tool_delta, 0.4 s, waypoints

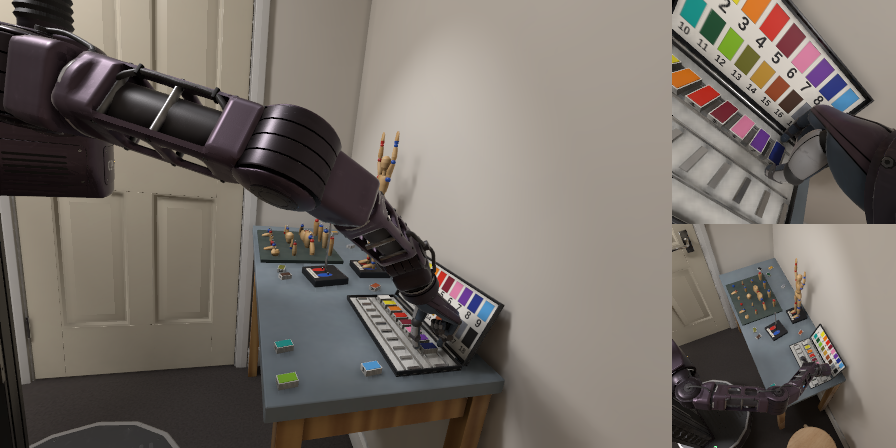R 214 321 513, 0 100 0, 96 0 27, 24, tips 13 14 104, 12 63 106, 6 37 54, -8 35 47, -18 35 43. Base. Camera 345, 3 22 97, 99 -12 0

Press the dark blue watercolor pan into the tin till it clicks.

R500474496500500500502t500499500i500503499m499499508r499500506l501498505
